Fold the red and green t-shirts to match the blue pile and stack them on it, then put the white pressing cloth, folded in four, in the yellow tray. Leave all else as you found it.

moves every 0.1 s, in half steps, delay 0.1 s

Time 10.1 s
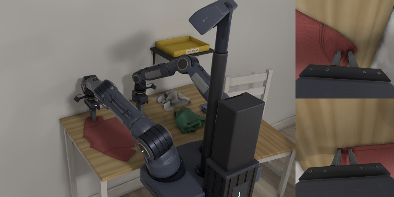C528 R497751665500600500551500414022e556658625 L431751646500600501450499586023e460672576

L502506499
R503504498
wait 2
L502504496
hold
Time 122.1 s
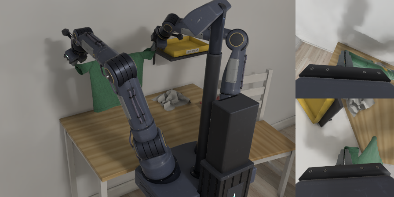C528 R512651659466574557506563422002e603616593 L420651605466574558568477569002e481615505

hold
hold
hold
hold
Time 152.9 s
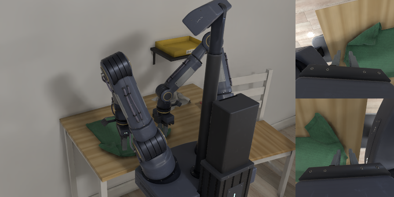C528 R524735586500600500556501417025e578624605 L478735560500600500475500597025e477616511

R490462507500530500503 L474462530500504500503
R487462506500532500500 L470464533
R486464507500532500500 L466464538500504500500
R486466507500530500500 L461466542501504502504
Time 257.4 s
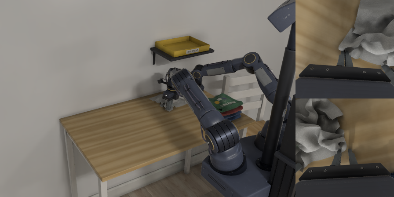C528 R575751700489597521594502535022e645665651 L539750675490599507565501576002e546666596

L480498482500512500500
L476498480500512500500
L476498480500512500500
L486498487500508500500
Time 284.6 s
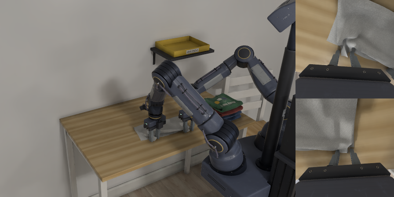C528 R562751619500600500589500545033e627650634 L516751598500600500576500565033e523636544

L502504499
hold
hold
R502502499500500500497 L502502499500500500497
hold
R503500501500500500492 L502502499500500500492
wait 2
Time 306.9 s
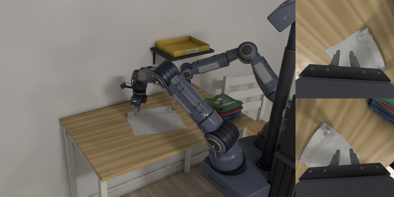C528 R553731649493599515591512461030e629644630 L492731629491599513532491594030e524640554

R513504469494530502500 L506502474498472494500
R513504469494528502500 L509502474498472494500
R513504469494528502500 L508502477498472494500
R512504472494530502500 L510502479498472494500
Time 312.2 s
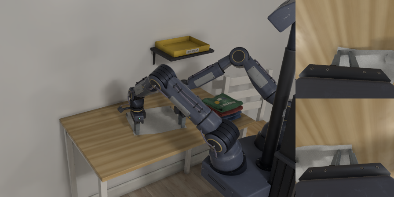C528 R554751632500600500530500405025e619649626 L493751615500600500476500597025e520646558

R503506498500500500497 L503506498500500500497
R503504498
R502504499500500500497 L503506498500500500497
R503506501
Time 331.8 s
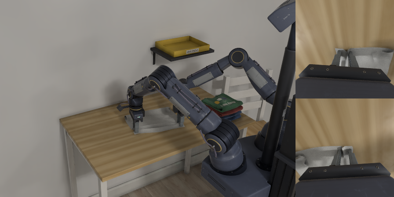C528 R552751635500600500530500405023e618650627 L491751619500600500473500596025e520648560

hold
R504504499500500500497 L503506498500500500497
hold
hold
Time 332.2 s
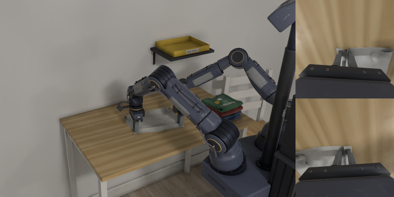C528 R552751635500600500530500405018e618650627 L491751619500600500473500596019e520648561

L503504498
R503504498500500500497 L503504498500500500497
R503504498500500500509
hold
L502506499
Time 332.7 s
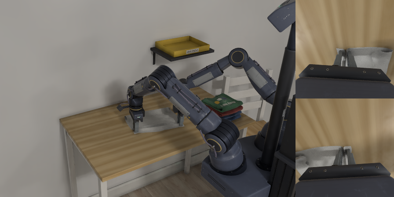C528 R552751635499600500530500405015e618650627 L491751619500600500473500596017e520648560

R504506499500500500497 L502506499500500500496
hold
R504504499 L503504498
hold
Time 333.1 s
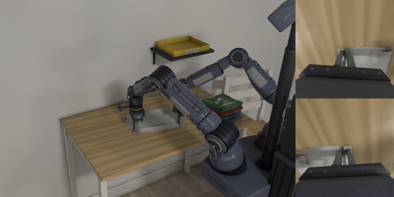C528 R552751635499600500530501405017e618650627 L491751619500600500473500596013e520648560

L503506498
hold
R502504499500500500494 L503504498500500500494
R502504499500500500494 L503504498500500500494
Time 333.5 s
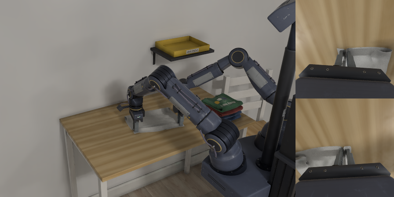C528 R553751635499600500530500405007e619650627 L491751619500600500473500596013e520648560

R502504499500500500495 L503506498500500500494
hold
L502504499500500500495
hold
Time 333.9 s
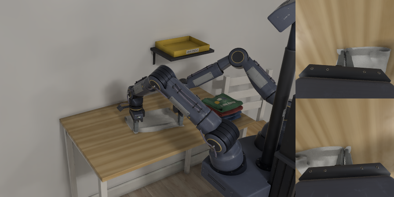C528 R552751635499600500530500405004e618650627 L491751619500600500473500596002e520648560

L503506498
hold
hold
L502504499
R504506499
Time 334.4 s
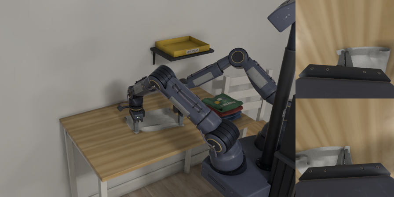C528 R552751635499600500530500405002e618650627 L491751619500600500473500596002e520648560

hold
R504504499 L503506498
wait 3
R503482501502502499500 L503484498
R501460502503504501500 L505460497501500502500
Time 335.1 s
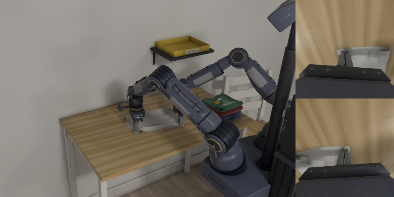C528 R553751635499600500530500405002e619650627 L492751618500600500473500596002e520648560

R501444502504504502500 L508440497504498502500
R504440499504502502500 L510436493504498502500
R504432499506498501500 L510432490504496502500
R506426498506494501500 L511426488505494504500
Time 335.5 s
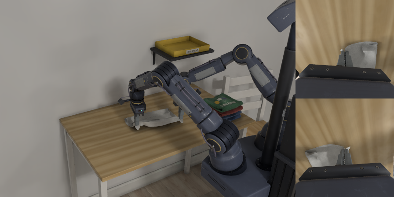C528 R553739635498600503528503404002e622644625 L493739618498600503472497596002e523642556

R509420496506492501500 L515420483507492503500
R514418493505492504500 L518418477506492501500
R515418490505492504500 L521418474506492501500
R515426490506492501500 L522424472504492502500
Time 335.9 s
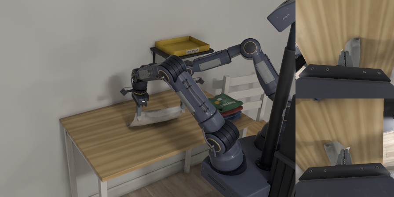C528 R555722634496600507533508406002e628636621 L496723613496600507466492594002e529632547

R516430489506494501500 L523430470504492502500
R517436486506494501500 L523436467504494502500
R519438482504492502500 L525438466504494502500
R521442478504492502500 L527440465506492501500
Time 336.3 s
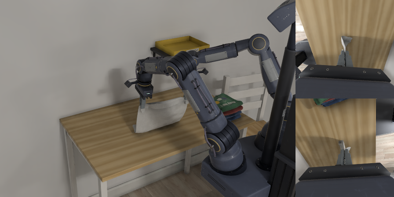C528 R558708632495599511538512408002e635629617 L500708607494599510462488592002e536624536

R522444475504494502500 L530442462506492501500
R522448472506494501500 L530448460504494502500
R524454471506492501500 L530454460504494502500
R526460470506492501500 L530460460503494501500
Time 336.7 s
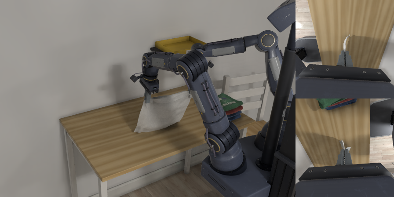C528 R562696626493599514542516411002e642623612 L506696599492599513457484589002e545618525

R527466469503494501500 L531466457503494501500
R528470466503496501500 L533470453503494501500
R530474462503496501500 L535472452503494501500
R530476460503496501500 L535474452503496501500
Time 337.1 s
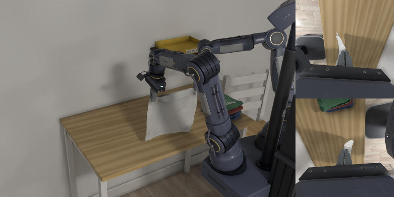C528 R567689620491598516546518413002e649619608 L512689589491598515453482587002e553616514

R531480457503496501500 L535480449503496501500
R529484458503494501500 L535484449503496501500
R521490474503496501500 L522490468
hold
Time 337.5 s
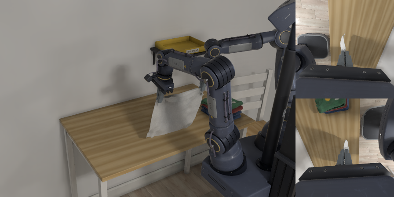C528 R573685611490598518549520415002e656616604 L519685579489598517451480585002e563615502

hold
R500500500 L503500501
hold
hold
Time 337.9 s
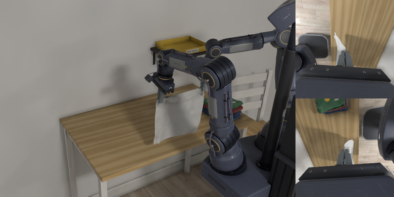C528 R573685611490598518549520415002e657616604 L520686579490598517451480585002e563615501

hold
R502498496 L503498498
hold
hold
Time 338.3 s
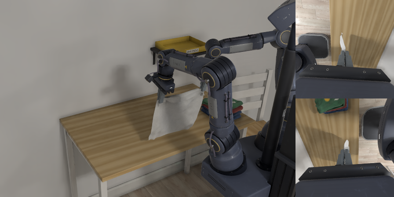C528 R573685610490598518549521415002e656616604 L520685579490598517451480585002e564615501

hold
hold
hold
hold
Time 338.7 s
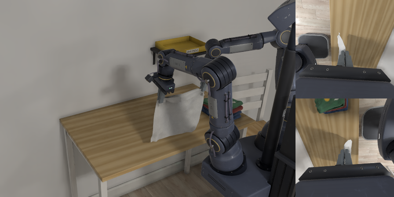C528 R573685610490598518549521415002e656616604 L520685579490598517451480585002e564615501

hold
hold
hold
hold
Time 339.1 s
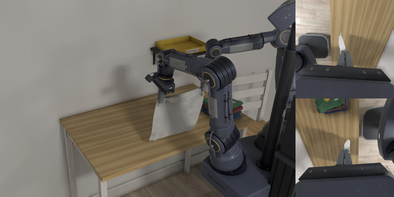C528 R573685610490598518549521415002e656616604 L520685579490598517451480585002e564615501

hold
hold
hold
hold
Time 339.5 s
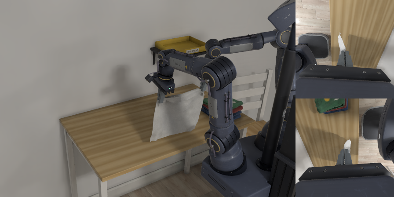C528 R573685610490598518549521415002e656616604 L520685579490598517451480585002e564615501

hold
hold
hold
hold
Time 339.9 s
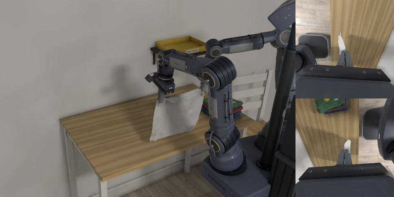C528 R573685610490598518549521415002e656616604 L520685579490598517451480585002e564615501

hold
hold
hold
hold
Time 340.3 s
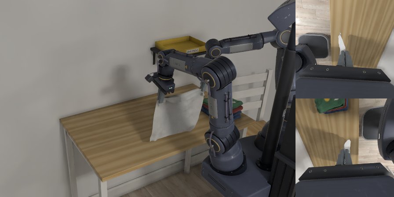C528 R573685610490598518549521415002e656616604 L520685579490598517451480585002e564615501

hold
hold
hold
hold
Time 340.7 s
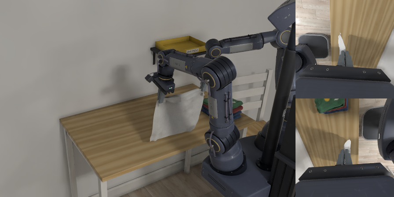C528 R573685610490598518549521415002e656616604 L520685579490598517451480585002e564615501

hold
hold
hold
hold
hold
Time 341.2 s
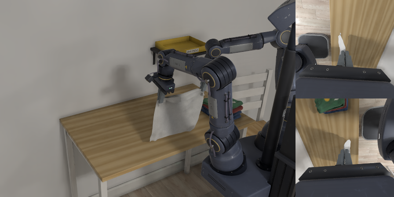C528 R573685610490598518549521415002e656616604 L520685579490598517451480585002e564615501

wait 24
R503500501 L502500499
R499510506 L498510504503498501500
R495520511499500503500 L495520511
R493528517 L493526517
R490532521 L489530522
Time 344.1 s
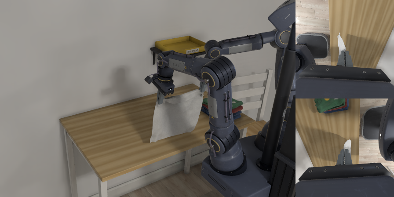C528 R573687611490598518549521415002e656616604 L519688580490598518450479584002e563615502

R487538526 L484536526
R484542533 L481540533
R479544539 L480544538
R478544542 L478544542
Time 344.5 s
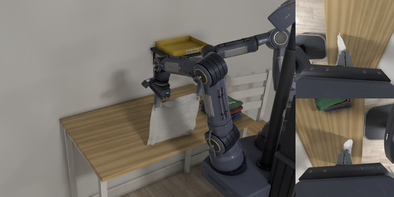C528 R569696617490598518549521415002e651618607 L515696586490598518450479584002e557615509

R478542542 L477542540
R479538539 L479538539
R479536539500498500500 L479534539
R478534542 L479532539500500500500
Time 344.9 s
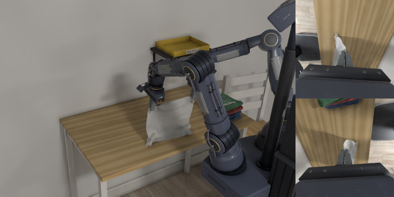C528 R564705626490598518549520415002e644622612 L510705595490598518450480584002e548617520

R478534542497500499500 L478534542
R478536542 L476536543498500501500
R475538544 L476536546
R475538544500500500500 L476536546499498498500
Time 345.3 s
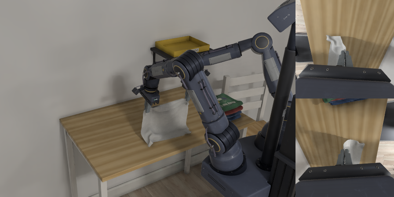C528 R559713636490598516550519415002e638628618 L505713604490598517450480585002e541621530

R474540547 L476540546
R475540549 L474542547500500500500
R476538546498500501500 L474538547
R476534543 L476534543500500500500
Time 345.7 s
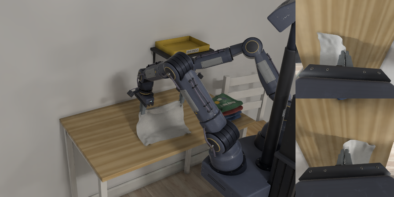C528 R553722646491598516550518415002e630636623 L499722614491598516450482585002e533627542

R477532540500500500500 L479530539
R480528538 L480526538
R482524534 L482522537
R484522533 L484522533
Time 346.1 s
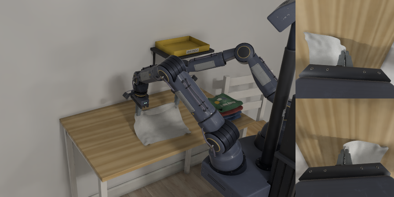C528 R547729655491599515550517415002e624644627 L493729623492598515450482585002e528634551

R484520530 L484520530
R487516526 L487516526
R493508517 L491508516
R499502506 L499500506
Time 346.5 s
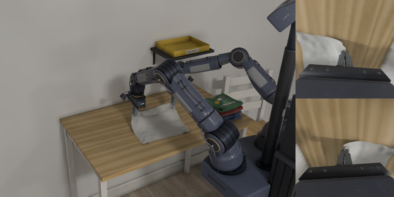C528 R544733661491598515550517415002e620651629 L490734629491598515450482585002e526640558

hold
hold
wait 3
L500498500
hold
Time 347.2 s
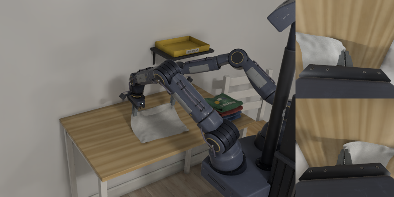C528 R543734662491598515550518415002e619652629 L489734631491598516450482585002e525641558

hold
hold
R510496479498502501500 L507498485498502501500
R516494457497506499500 L509500472496506501500
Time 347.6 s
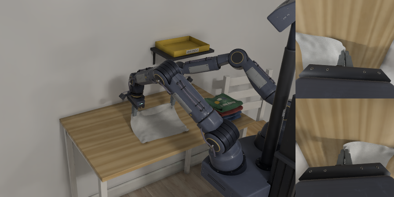C528 R543734662491598515549517415002e619652629 L489734631491598516450482585002e525641558

R518492449497506499500 L512502465496508501500
R518496449497506499500e512480492 L514506464496508501500
R521502449497506499500 L515506463497506499500
R524506450496506498500 L517508461496504498500
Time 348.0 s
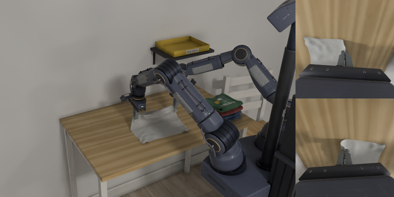C528 R547734651492599513545516412002e622646627 L491736623492599513455485588002e526638555

R523508452496504498500 L518510463496504498500
R523512452496504498500 L518514463494504499500
R520516455494504499500 L517516464494504499500
R519520460493504497500 L516516470496506498500
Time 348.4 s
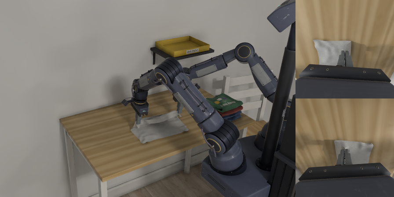C528 R551736641494599511543513410002e624642625 L495738615493599510457488590002e526636551

R517524464494504499500 L515518473496506498500
R516526467496504498500 L512520475496504498500
R515524473496504498500 L510518479496502498500
R512524479496502498500 L509516484496500498500
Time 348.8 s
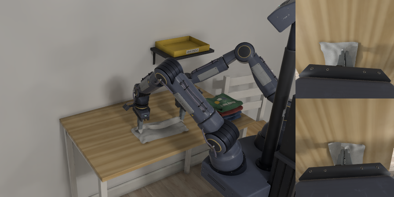C528 R554742634496600508540509409002e624642624 L497743610495600508460491591002e526636549

R510522483496500498500 L510516486494500499500
R509520484496500498500 L506516488494500499500
R506512491 L504510492
hold
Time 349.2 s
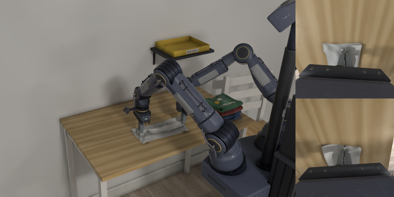C528 R556746630497600505540505408002e622643624 L498746607497600504460495592002e525637550

hold
hold
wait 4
R502504499496500498500 L502504499498500497500
R503512498493500497500 L502510496497500495500
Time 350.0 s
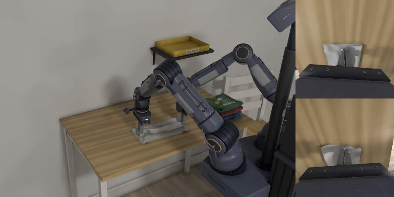C528 R556747630497600504540505408002e622643624 L498747607497600504460495592002e525637550

R503516498493500497500 L502516496495500496500
R503514498495500496500 L502514496495500496500
R503510498
L502502499
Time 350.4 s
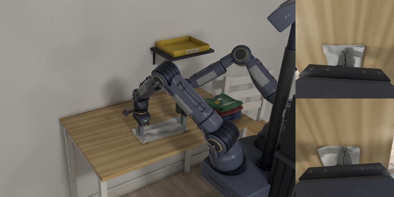C528 R556749630500600500540500408002e621646626 L498750606500600501460500592002e523640552

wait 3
R502500499
hold
L502500499
L502502499
hold
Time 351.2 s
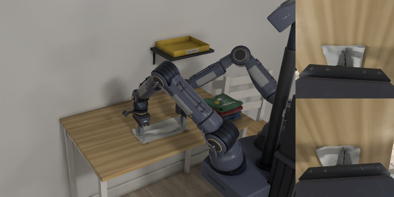C528 R556750630500600500540500408002e620647626 L498750606500600501460500592002e523640552

L502500499
L502500499
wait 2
R504500499498500501510 L503500501500500500510
R505500497498500501506 L503500498500500500506
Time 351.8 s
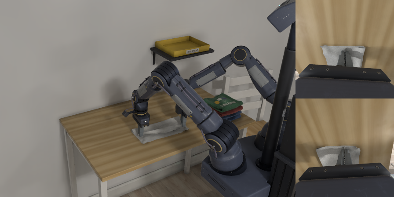C528 R556750630500600500540500408002e620647626 L498751606500600501460500592002e523640552

R504500495500500500510 L505498494500500500511
R503498493 L504498492
R504498492500498500505 L504498492498500501512
R505500494 L504498492
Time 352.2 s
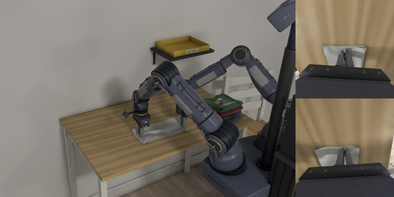C528 R556750629500600500540500408006e621647626 L498751605501600501460500592007e523640552

R505500494500500500510 L505498494500500500519
R505500494 L504498492
R504498492500500500506 L504498492500500500507
R504498495 L505498494
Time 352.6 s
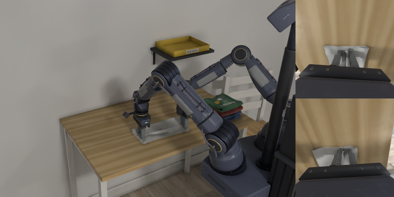C528 R557751628501600500540499408029e621646625 L499751604501600500460500592032e523639551

R504500495501500502506 L505500494500500500506
R505502494 L504500492
R505500494500500500505 L504502492500500500507
R505500494 L506502491
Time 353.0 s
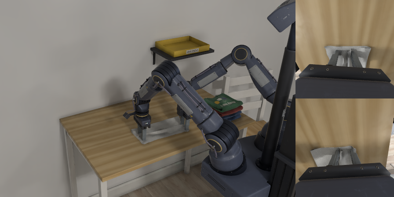C528 R558751626500600500540500408040e621645625 L500751602501600500460500592045e523639550

R504500492500500500506 L506502491500500500506
R504500492 L506502491
R504500495 L504502492
L505502494
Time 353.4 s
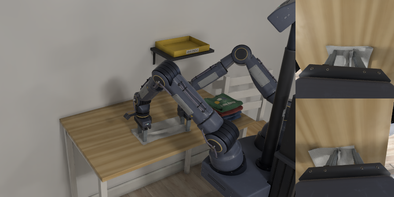C528 R558751625500600500540500408046e621645624 L500751601500600501460500592052e524638549

R503500498
hold
hold
R501492502 L502486499
R499486503498502501490 L501474502497500499490
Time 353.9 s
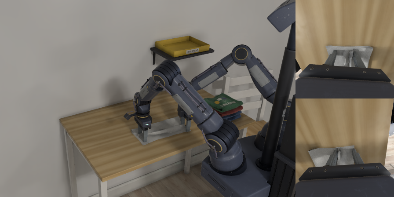C528 R558751625500600500540500408046e621645624 L500751601500600501460500592052e524638549

R499488506 L498476508498502501490
R498494508500500500479 L498490511498502501475
R498498511 L496498515500500500500
R496500512500500500485 L496500515500500500463
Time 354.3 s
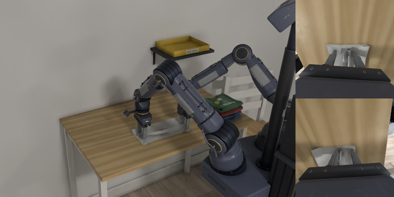C528 R558749626500600500540500408030e621645625 L500748602500600499461501592052e525637549

R498500511 L497498514
R498498508 L498498511
R499500503 L501502504
R502502499 L500508500
